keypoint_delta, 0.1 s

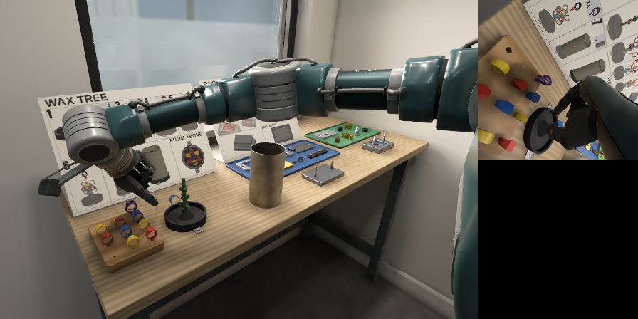R -189 331 526, 52 84 17, -51 14 85, 8, tips 15 30 124, 15 63 125, 7 43 74, -10 41 64, -21 39 58. Camera 414, 1 41 91, 100 -2 0

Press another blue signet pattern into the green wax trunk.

R506490489469521485464519493t501499500i500500500m500500500r500500502l500500501
